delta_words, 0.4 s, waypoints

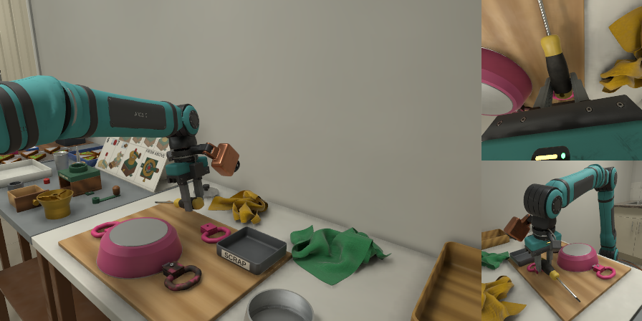R -118 369 811, 17 98 -13, 62 0 79, 33. Camera 440, 1 29 96, 100 -2 0

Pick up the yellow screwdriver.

R left 4 up 55 away 3 tipnear 12 ccw 4 tipright 16 close 3
